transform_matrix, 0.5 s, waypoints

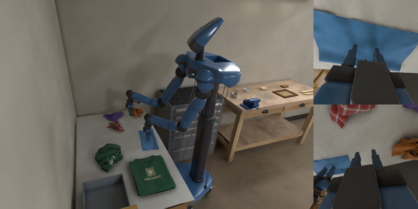R 539 -350 142, 0 0 -100, -5 -100 0, 35. L 418 -74 24, 0 0 -100, -6 -100 0, 50. Base. Camera 752 1410 1206, -23 -85 -48, -97 25 3
right matrix: 0.999 -0.052 -0.004 0.539 -0.053 -0.999 -0.002 -0.350 -0.004 0.002 -1.000 0.142; gripper: 0.035
left matrix: 0.998 -0.058 0.004 0.418 -0.058 -0.998 0.004 -0.074 0.003 -0.004 -1.000 0.024; gripper: 0.050
base: 0.000 0.000 0.000

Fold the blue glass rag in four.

right matrix: 0.998 -0.055 -0.004 0.539 -0.055 -0.998 -0.002 -0.350 -0.004 0.002 -1.000 0.142
left matrix: 0.998 -0.057 0.003 0.418 -0.057 -0.998 0.000 -0.074 0.003 0.000 -1.000 0.010
